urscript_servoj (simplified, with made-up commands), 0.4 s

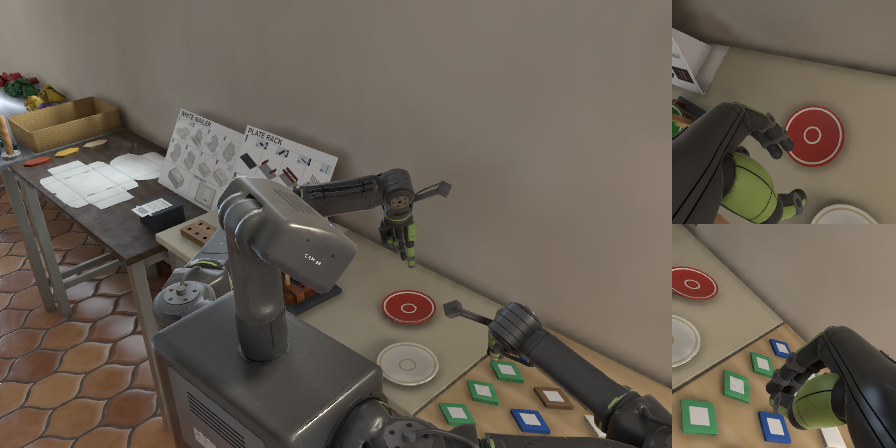R joints 87 52 -87 124 -128 60 -113, 474 -96 207, 10 20 -97, 94 31 16, 0, tips 15 42 124, 24 50 125, 6 51 125, -10 41 60, -22 41 55. L joints 93 34 -86 76 66 -90 93, 617 214 217, -5 -25 -97, -65 -72 22, 40, tips 14 -19 124, 23 -74 125, 6 -74 125, -10 -40 66, -22 -39 60. Torso joints 473. Base. Camera -362 -514 998, 62 61 -49, 69 -73 -3
right: servoj([1.5195, 0.9035, -1.5202, 2.1717, -2.2297, 1.0433, -1.9786])
right: rq_move(255)
right: set_thumb([0.015, 0.042, 0.124])
right: set_index([0.024, 0.050, 0.125])
right: set_middle([0.006, 0.051, 0.125])
right: set_ring([-0.010, 0.041, 0.060])
right: set_little([-0.022, 0.041, 0.055])
left: servoj([1.6233, 0.5861, -1.4995, 1.3271, 1.1603, -1.5625, 1.6159])
left: rq_move(149)
left: set_thumb([0.014, -0.019, 0.124])
left: set_index([0.023, -0.074, 0.125])
left: set_middle([0.006, -0.074, 0.125])
left: set_ring([-0.010, -0.040, 0.066])
left: set_little([-0.022, -0.039, 0.060])
set_torso([0.473])
set_base([0.000, 0.000, 0.0000])

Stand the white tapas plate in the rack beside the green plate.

right: servoj([1.5180, 0.9104, -1.5208, 2.1698, -2.2268, 1.0381, -1.9837])
right: set_thumb([0.015, 0.045, 0.123])
right: set_index([0.023, 0.048, 0.124])
right: set_middle([0.006, 0.049, 0.124])
right: set_little([-0.021, 0.041, 0.054])
left: servoj([1.6239, 0.5792, -1.5000, 1.3240, 1.1598, -1.5637, 1.6177])
left: set_thumb([0.015, -0.019, 0.124])
left: set_index([0.023, -0.075, 0.125])
set_base([0.000, 0.000, -0.0003])
